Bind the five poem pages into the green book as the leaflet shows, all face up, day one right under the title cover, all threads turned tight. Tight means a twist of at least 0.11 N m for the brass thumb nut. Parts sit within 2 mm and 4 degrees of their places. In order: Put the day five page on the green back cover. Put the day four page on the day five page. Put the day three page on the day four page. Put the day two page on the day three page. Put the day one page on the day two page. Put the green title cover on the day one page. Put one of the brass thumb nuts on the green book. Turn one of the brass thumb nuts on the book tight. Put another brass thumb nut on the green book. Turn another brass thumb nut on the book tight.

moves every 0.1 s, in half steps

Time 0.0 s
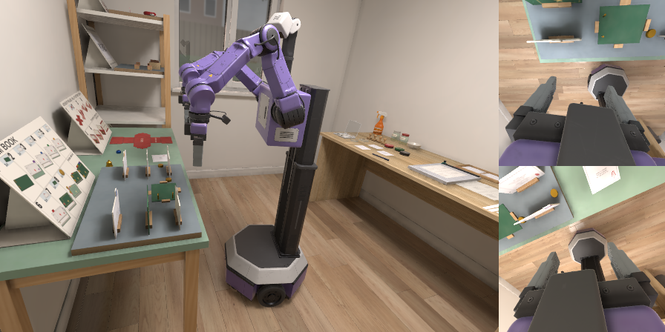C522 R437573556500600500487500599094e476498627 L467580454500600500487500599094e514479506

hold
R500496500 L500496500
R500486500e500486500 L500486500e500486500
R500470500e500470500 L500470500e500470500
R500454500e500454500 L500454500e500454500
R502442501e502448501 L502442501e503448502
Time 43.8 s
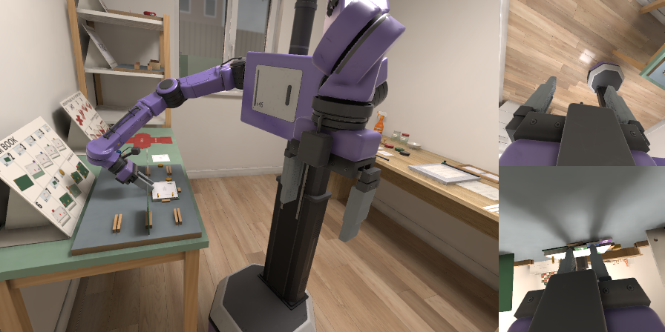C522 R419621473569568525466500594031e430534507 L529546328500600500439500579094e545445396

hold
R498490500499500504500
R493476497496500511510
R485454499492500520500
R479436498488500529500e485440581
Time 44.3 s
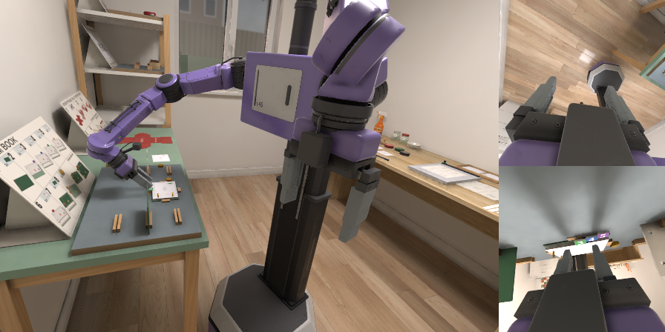C522 R418616473563574524465500594040e428530512 L529546327500600500439500579094e545445396

R473426506484500540500
R470422513482500549500
R467426520481502553500
R466432524479502554500
R465442528479500554500
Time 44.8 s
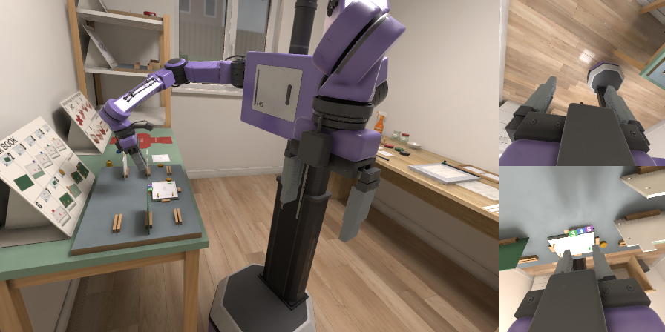C522 R411600476530595511466499594040e429515536 L529546328500600500439500579094e545445396

R462450533479500554500
R458460540479500554500
R454470543479500554500
R452482550480500556500
R448492552480500556500
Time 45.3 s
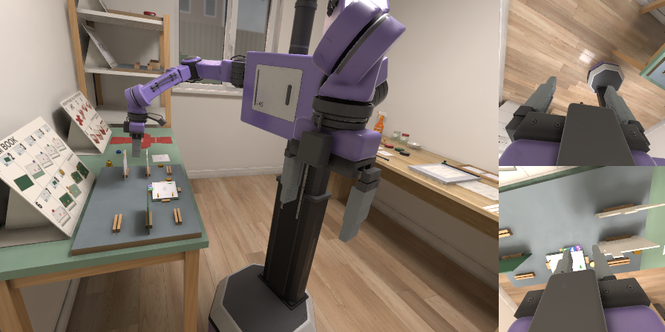C522 R401593486487599495466500594040e441511558 L529546328500600500439500579094e545445396

R446502559480500556500
R442510562480500556500
R442514564482500555500
R444516564481500553500
R453514556484498547500
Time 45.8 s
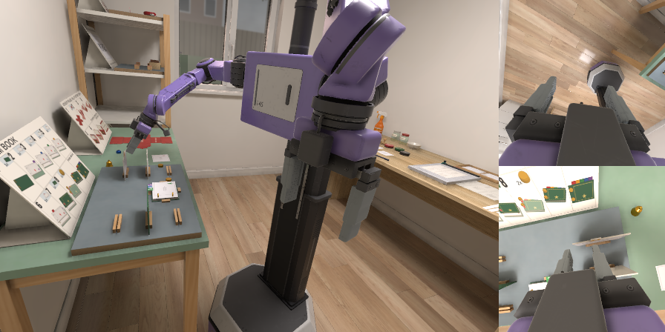C522 R388595499448584482467500594040e455512572 L529546328500600500439500579094e545445396

R463512545486498538500
R476508532491500525500e517496513
R486506520495500515500
R494504510
hold
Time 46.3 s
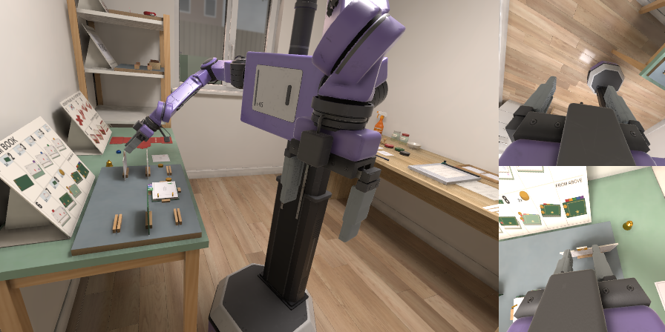C522 R384596505436574477466500594040e460511576 L529546328500600500439500579094e545445396

hold
hold
hold
R498504500500500500493
R496510499
R493520497
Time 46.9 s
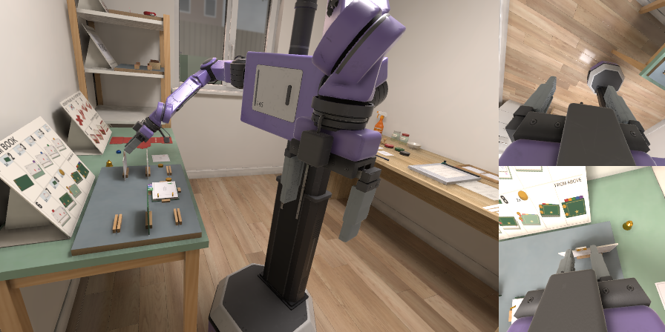C522 R383597505436574477466500594033e460512575 L529546328500600500439500579094e545445396

R491528496
R491530496
R491526498
R496518499
R498510500
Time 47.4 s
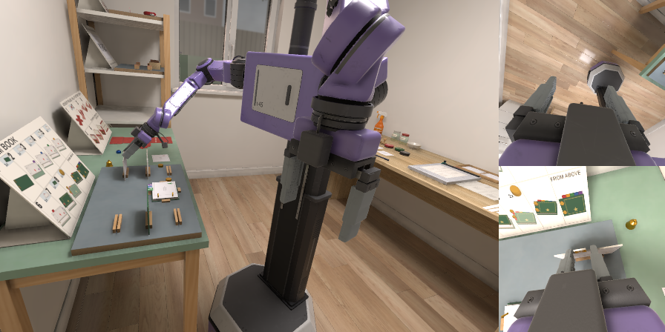C522 R382603504436574477466500594033e456513573 L529546328500600500439500579094e545445396

hold
hold
hold
R500500500498500500467
hold
R500500500
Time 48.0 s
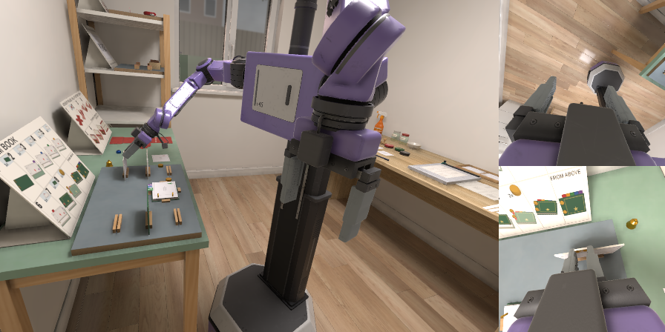C522 R382603504436573476466501594021e456513572 L529546328500600500439500579094e545445396

hold
hold
hold
R500490500
R502480500
R503462497502500500500
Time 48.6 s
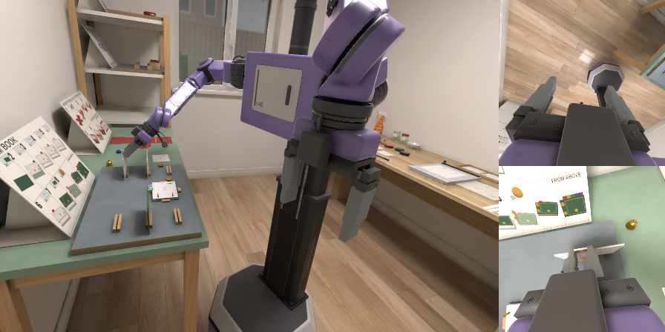C522 R382601504436573476466501594021e456513573 L529546328500600500439500579094e545445396

R505454487503500495500
R518460453506502482500
R533474417512502469500
R545488390515500458500
R551496380518498453500
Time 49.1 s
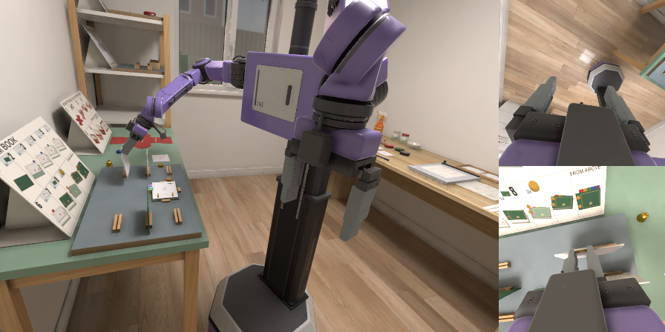C522 R387594490451585482467501594021e451512569 L530546328500600500439500579094e545445396

R558502381519498449500
R561504388521500446500
R566510410520500444500
R569516431522500442500e443504402
R572524455522498442500
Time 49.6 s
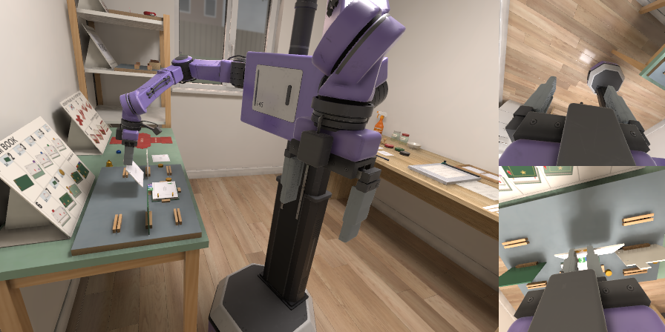C522 R401597469490599497467500594021e433512547 L529546327500600500439500579094e545445396

R572530472521498440500
R567534487521500440500
R560538493522500440500
R553544499521500440500
R548548502522500442500e487544413
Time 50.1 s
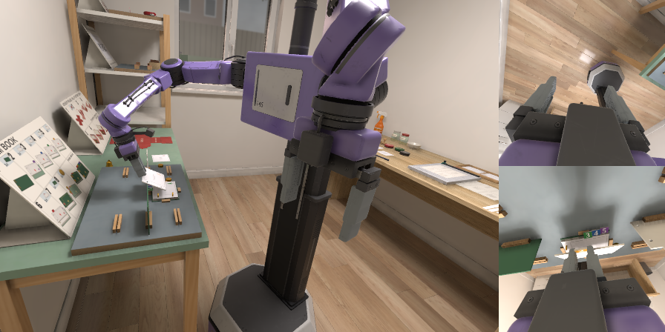C522 R415605466536592513466500594021e427516529 L529546328500600500439500579094e545445396

R538550504522500444500e497554415
R530550508521500446500
R524544505517500455500
R517534504511502465500
R511522504507500478500
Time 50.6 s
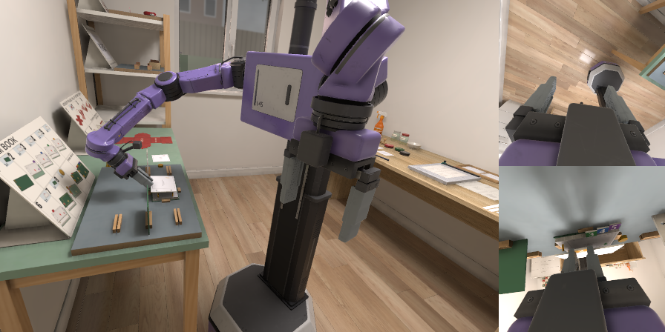C522 R421615467566571524466500594021e428528510 L529546327500600500439500579094e545445396

R505512503
R502504502503500495500
hold
hold
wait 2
R500502500
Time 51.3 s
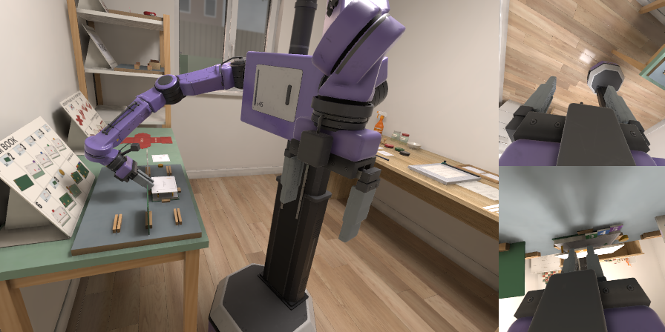C522 R421616468569568525466500594021e429531507 L529546328500600500439500579094e545445396

R502504500
R502508502500500498500
R502510502
R502512500
R502512500500498500500
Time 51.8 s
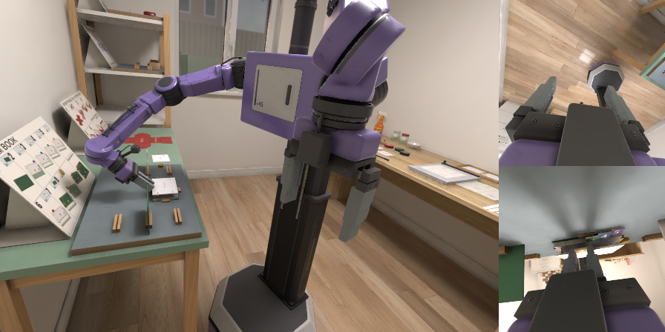C522 R422618468569568525466500594021e429532506 L529546328500600500439500579094e545445396

R500512500
R500514500
hold
R500508500
hold
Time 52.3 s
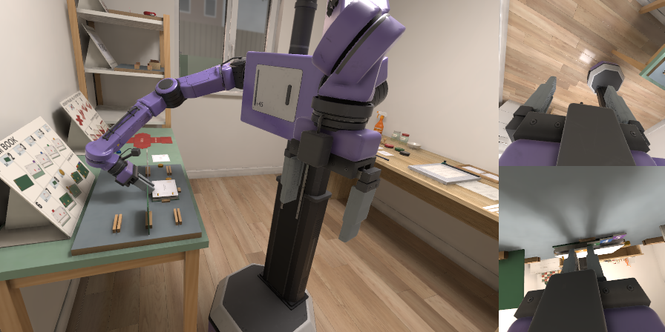C522 R422620468569568525465500594021e430534504 L529546328500600500439500579094e545445396

hold
hold
R500500500500500500510
R500500500500500500509
hold
hold
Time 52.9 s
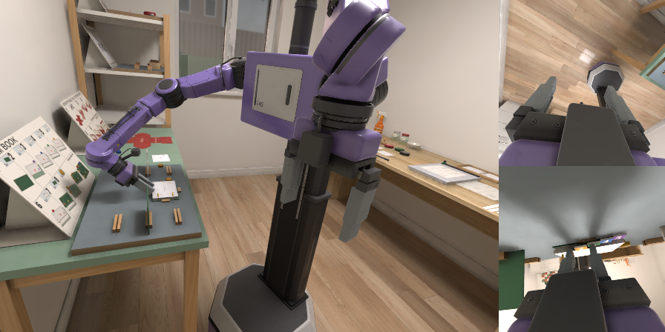C522 R422620468569568525465500594030e430534504 L529546328500600500439500579094e545445396

R500492500498500502500
R495480497498500509500
R489460498494500518510
R484440500490500527500e480438578
R483428508486502538500
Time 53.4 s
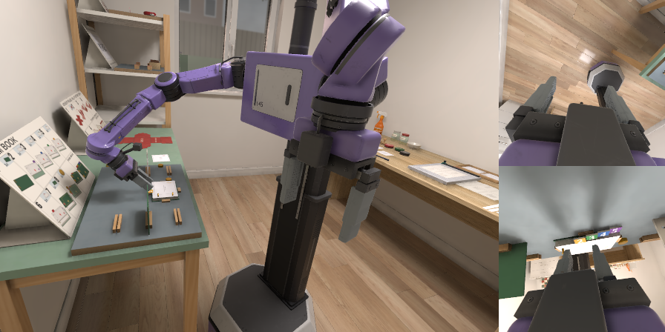C522 R420614467562575523465500594040e427527511 L529546327500600500439500579094e545445396

R485422518482500547500
R492426528479500554500
R495432534479500554500
R496442538479500554500
R493450543479500554500
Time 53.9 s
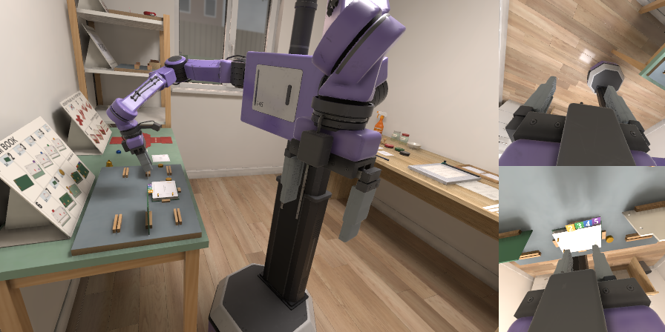C522 R417599473527596510466500594040e430512539 L529546328500600500439500579094e545445396

R488462550479500554500
R485470554480500556500
R482482559480500556500
R481490562480500556500
R476500567480500556500
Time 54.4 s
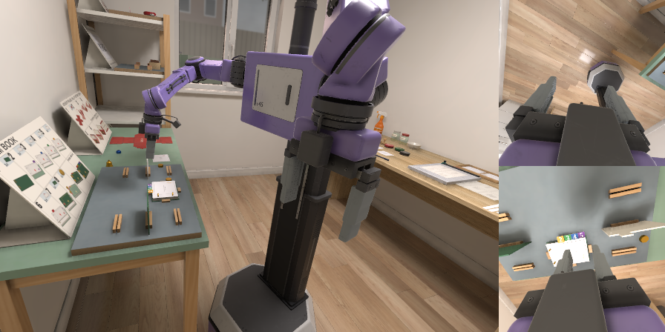C522 R414593486485599494466500594040e446512565 L529546328500600500439500579094e545445396

R475508573480500556500
R474514575482500555500e606498573
R476516575482500555500e603492559
R478514566484500549500
R482510555486500540500
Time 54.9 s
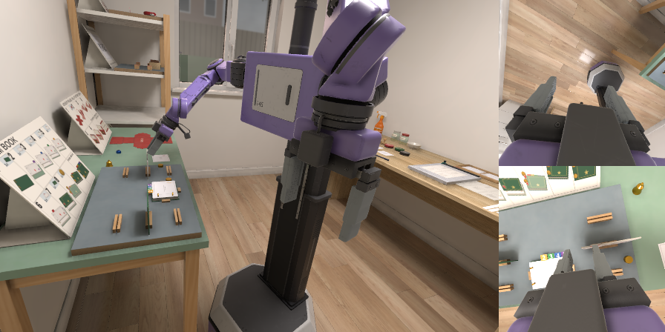C522 R409595501447582481467500594040e469512580 L529546328500600500439500579094e545445396

R488508539490498529500
R493504524494498518500
R497502513
hold
R498502502
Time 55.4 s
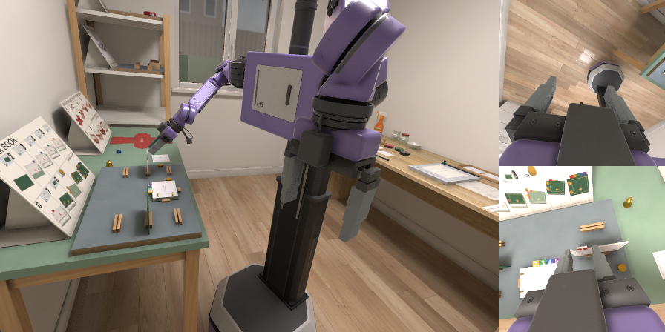C522 R407596507436573477466500594040e477512583 L529546328500600500439500579094e545445396

hold
hold
hold
R498504498500500502493
R496510499
R493522497
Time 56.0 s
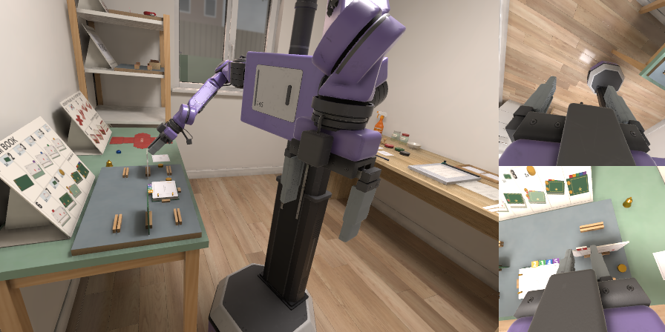C522 R407597507436573477466499594033e476513583 L529546328500600500439500579094e545445396

R491528496
R489530496498502500500e480516492
R491526498e492526493
R496518499e502524498
R498510498e504518499
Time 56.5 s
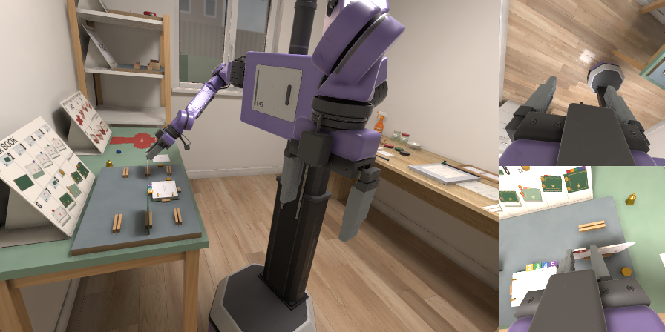C522 R405603506435573477467500594033e473517581 L529546328500600500439500579094e545445396

hold
hold
hold
R500500500500500500467
hold
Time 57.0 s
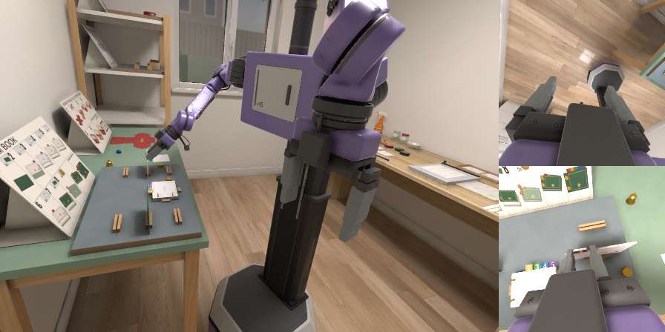C522 R405603506435573477466500594021e473518581 L529546328500600500439500579094e545445396

hold
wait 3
R500490500
R502480500
R503464497502500498500
R507454486503500495500
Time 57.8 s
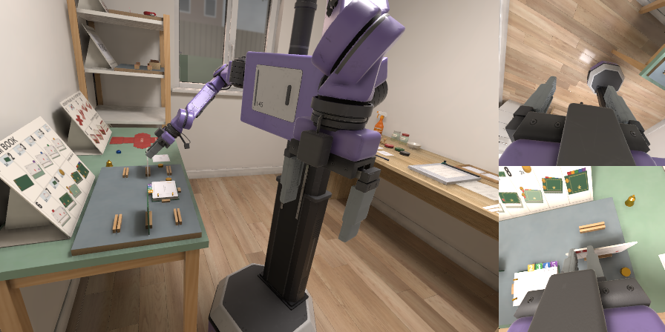C522 R405600506436573477466500594021e475517582 L529546328500600500439500579094e545445396

R519460455506500482500
R533474417512500469500
R545488388515500458500
R549496379518498453500
R551500380519498449500
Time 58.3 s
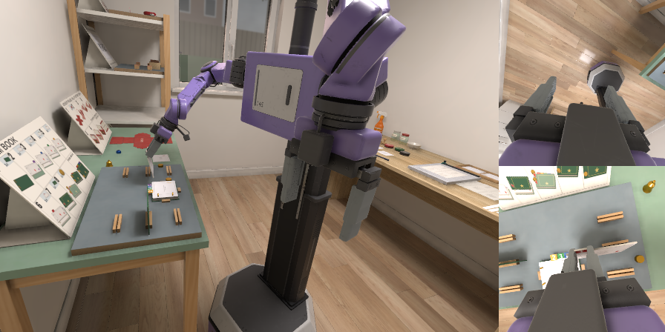C522 R412595489454587483467500594021e457514573 L529546328500600500439500579094e545445396

R549504387521500446500
R544510402522500444500
R533516419522500442500e410476370
R523522438521500440500
R516528451520500440500
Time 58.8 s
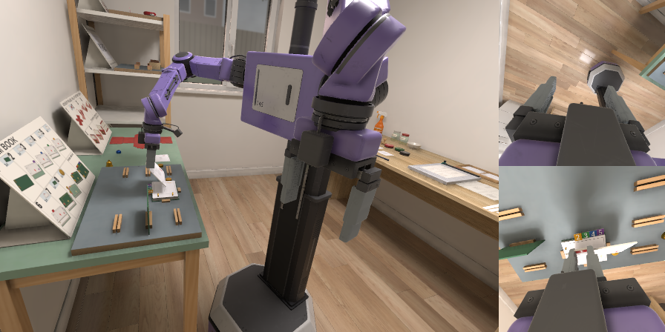C522 R420598469495600499466499594021e432508545 L529546327500600500439500579094e545445396

R510534463520500440500
R508538474520500440500
R508542480522500440500
R507546486522502442500e488550400
R506550490520502444500e496566398
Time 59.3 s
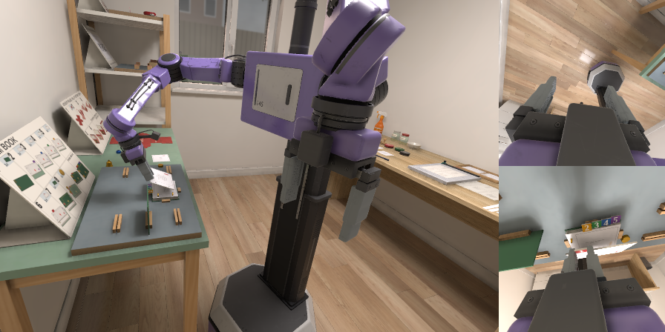C522 R422606463540590515466499594021e426513521 L529546328500600500439500579094e545445396

R505550497519502447500e507576402
R504544499515500456500
R502534500511500465500
R502522500508500480500
R500512500506500489500
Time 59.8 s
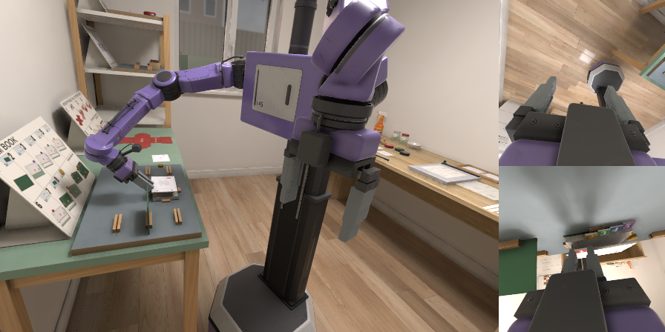C522 R423615462567570524466500594021e428528503 L529546327500600500439500579094e545445396

R500504502
R500502502
hold
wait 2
R500500500
R502502500
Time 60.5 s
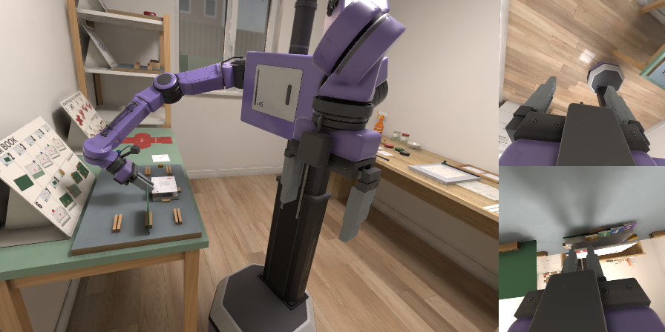C522 R423616462568569525466500594021e429529501 L529546327500600500439500579094e545445396

R502506502
R502510502
R502510500
R502510500
R500510500
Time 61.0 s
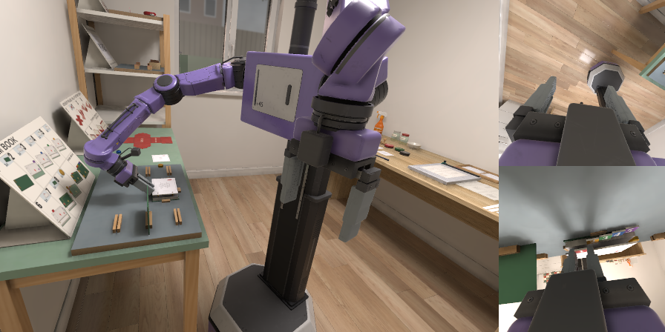C522 R423618462568569525466499594021e429530500 L529546328500600500439500579094e545445396

R500510500
hold
R500504500
hold
hold
hold
